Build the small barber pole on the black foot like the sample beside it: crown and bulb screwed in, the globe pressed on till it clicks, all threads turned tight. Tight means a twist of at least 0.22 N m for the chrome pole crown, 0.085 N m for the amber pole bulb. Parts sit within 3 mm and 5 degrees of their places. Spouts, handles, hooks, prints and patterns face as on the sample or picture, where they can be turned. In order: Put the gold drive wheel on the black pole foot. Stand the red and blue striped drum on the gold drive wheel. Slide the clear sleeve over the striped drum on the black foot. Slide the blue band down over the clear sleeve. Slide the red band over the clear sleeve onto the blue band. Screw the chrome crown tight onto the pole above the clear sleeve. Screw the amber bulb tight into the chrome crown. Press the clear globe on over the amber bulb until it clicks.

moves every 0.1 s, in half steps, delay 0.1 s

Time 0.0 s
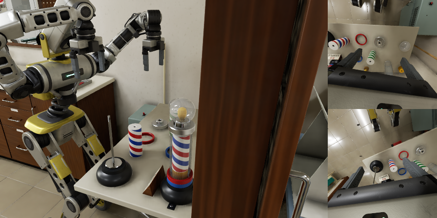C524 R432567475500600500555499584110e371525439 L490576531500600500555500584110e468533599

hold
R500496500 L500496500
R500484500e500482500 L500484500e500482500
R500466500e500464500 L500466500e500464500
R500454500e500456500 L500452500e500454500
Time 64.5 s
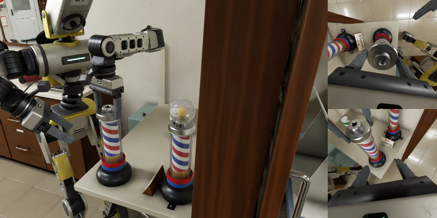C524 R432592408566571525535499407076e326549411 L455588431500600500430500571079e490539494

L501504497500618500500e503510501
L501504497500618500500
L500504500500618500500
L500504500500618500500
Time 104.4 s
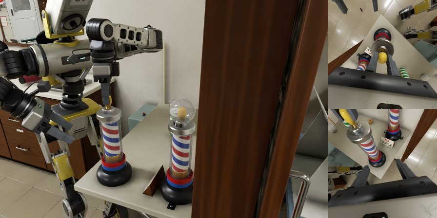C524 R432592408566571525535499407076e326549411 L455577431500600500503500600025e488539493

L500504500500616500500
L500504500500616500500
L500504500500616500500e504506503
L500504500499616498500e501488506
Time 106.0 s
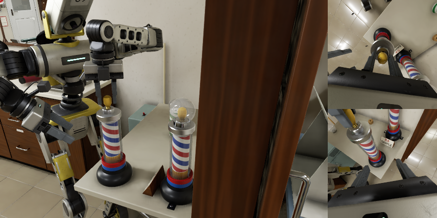C524 R432592408566571525535499406076e326549411 L455578431500600500596500526035e488538493

L500498500501386502500
L500500500500386500500
L500500500500386500500
L500500500500386500500
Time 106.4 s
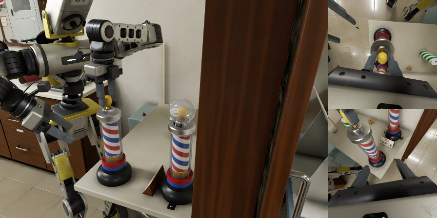C524 R432592408566571525535499407076e326549411 L455578431500600500544500590035e488535494

L500500500500386500500
L500500500500388500500
L500500500500388500500
L500500500498386501500
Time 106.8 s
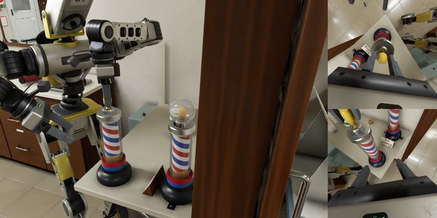C524 R432592408566571525535499407076e326549411 L455578431500600500463500593035e487532495

L500500500498386501500
L501500502500386500500e492476506
L500500500500386500500
L500500500500386500500
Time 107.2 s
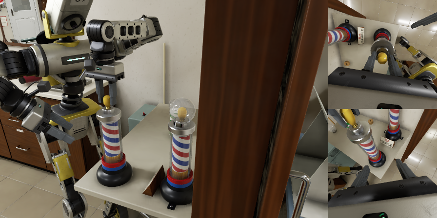C524 R432592408566571525535499407076e326549411 L455578431500600500406500534035e486529496

L500500500501386502500
L500500500501386502500
L500500500500386500500
L500500500500388500500
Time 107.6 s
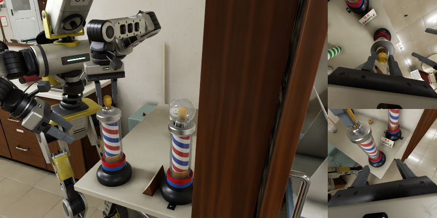C524 R432592408566571525535499407076e326549411 L455578431500600500412500452035e485525497

L499498498500388500500
L500500500500386500500
L500500500500386500500e483474506
L498500501500386500500
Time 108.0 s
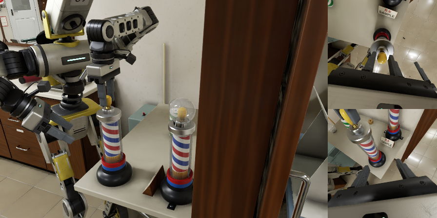C524 R432592408566571525535499407076e326549411 L455578431500600500477500403035e482521498

L500500500500386500500
L500500500501394502500
L500500500500434500500
L500500500500476500500
